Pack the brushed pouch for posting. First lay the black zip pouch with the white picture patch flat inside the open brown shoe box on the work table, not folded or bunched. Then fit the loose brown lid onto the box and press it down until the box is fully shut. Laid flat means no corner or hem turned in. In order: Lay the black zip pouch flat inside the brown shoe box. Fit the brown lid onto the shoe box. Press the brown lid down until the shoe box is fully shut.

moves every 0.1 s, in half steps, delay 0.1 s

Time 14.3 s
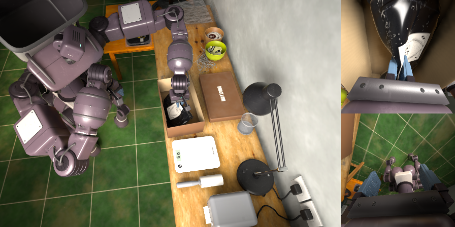C559 R427703389500600501439501421094e402695314 L504752413500600500402500480009e498676494

L526544505e501504482
L522534504e502512490
L516522503e501510494
L510510502502500500540e501508496
L506504501502500500540
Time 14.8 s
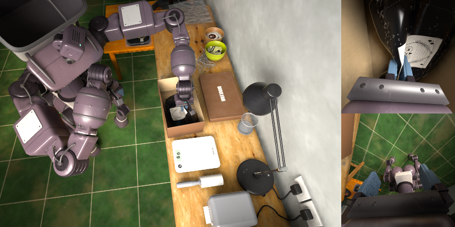C559 R427703389499600501439501421094e401695314 L509761414500600500402500480009e498677491

L502500500500500500540
L500500500500500500540
L500500500500500500535
hold
hold
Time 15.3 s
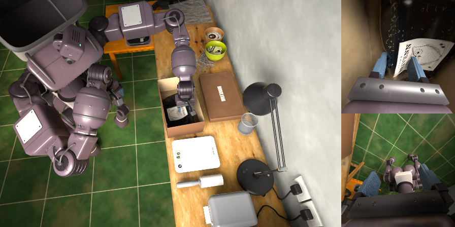C559 R427703389499600501439501421094e401695314 L510761414500600500402500480063e498677491

hold
L500496500
L496486499
L490474498
L472476495
L457486492
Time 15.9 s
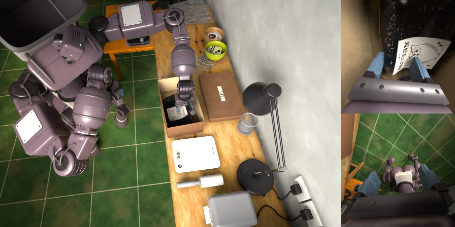C559 R427703389499600501439501421094e401695314 L509758414500600500402500480064e498675492

L461510493
L474528495
L490540498
L496536497
L500522500
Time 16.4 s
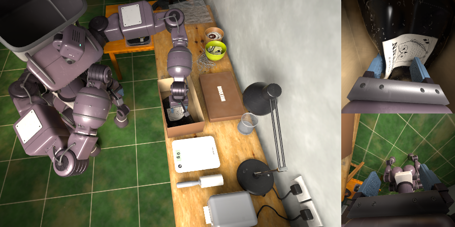C559 R427703389499600501439500421094e401695314 L502762413500600500402500480064e498677490

hold
hold
hold
L502494500500500500505
L502484500500500500516
L504462501
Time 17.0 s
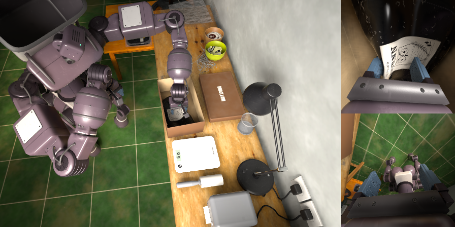C559 R427703389499600501439501421094e401695314 L502764413500600500402500481064e498677489

L506442501e498482520
L506424501e497480526
L504420503e496474524
L502430500e495474515
L500452502
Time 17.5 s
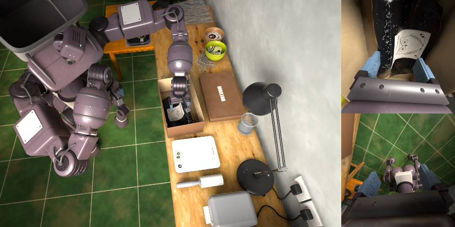C559 R427703389500600501439501421094e402695314 L503748413500600500402500480080e497671494

L500480500
hold
hold
hold
hold
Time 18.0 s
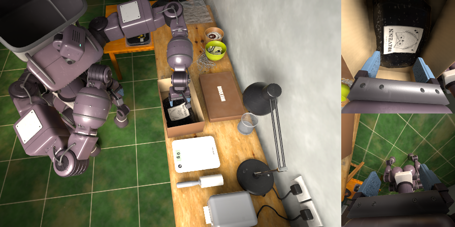C559 R427703389499600501439501421094e402695314 L503743413500600500402500480080e497670495

hold
hold
L500502500
hold
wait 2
L502514502500500500495
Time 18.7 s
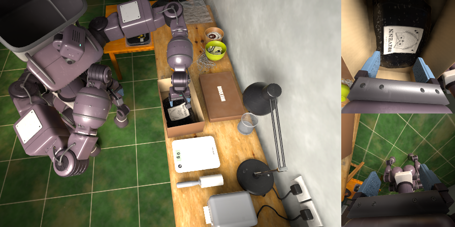C559 R427703389499600501439501421094e401695314 L503744413500600500402500480080e497670495

L505534507500500500484
L508562514
L509578516
L506570513
L507548505498502500500
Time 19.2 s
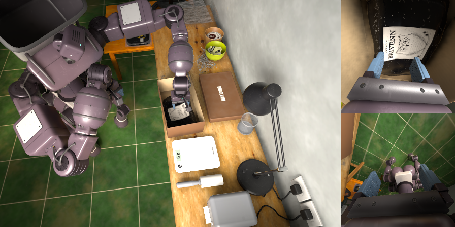C559 R427703389499600501439501421094e401695314 L504758416500600501402500480064e498674494

L506532501e502518498
L506528501
L504524501
L504514499
hold
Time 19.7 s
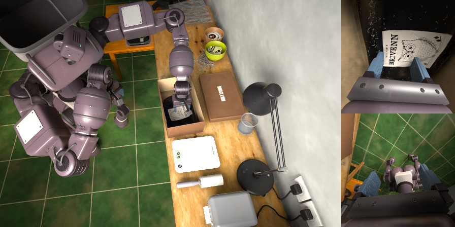C559 R427703389499600501439501421094e402695314 L506764416500600500402500481064e498677493

hold
hold
hold
hold
L500488502
L500470502
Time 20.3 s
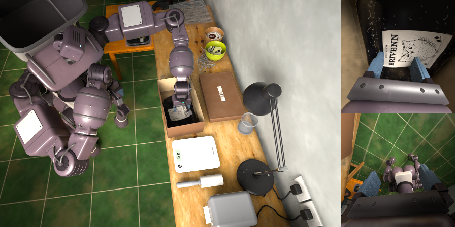C559 R427703389499600501439501421094e402695314 L506764416500600500402500481064e498677493

L497440504500498500500
L492418509502498500500
L478420531509500504500
L462440552517502509500
L451468566520500514500e491488541
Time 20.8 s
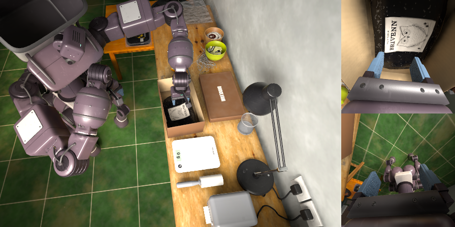C559 R427703389499600501439501421094e402695314 L502747421498600505402499481064e496670500

L448484572522500514500e491496541
L448494574522502514500e491498539
L451498568520502514500e492496535
L464500552514500511500e493500527
L475500536509500506500
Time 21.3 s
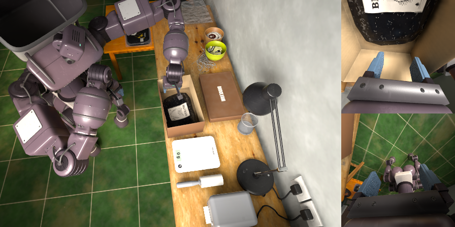C559 R427703389499600501439500421094e401695314 L490745438487597521402491480064e494669509

L487500518506500503500
hold
hold
L498500502
L493498505
